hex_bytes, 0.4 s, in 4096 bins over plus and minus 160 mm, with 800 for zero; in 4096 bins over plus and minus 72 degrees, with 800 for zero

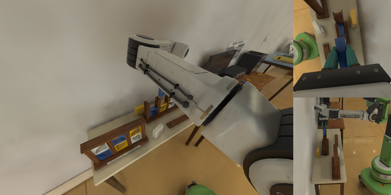R 120 370 542, -33 92 -20, -51 0 86, 26. Base. Head -60 41. Camera 643, 0 66 75, 100 0 0

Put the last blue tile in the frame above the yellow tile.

7938039158127FB806FBF800800800800800
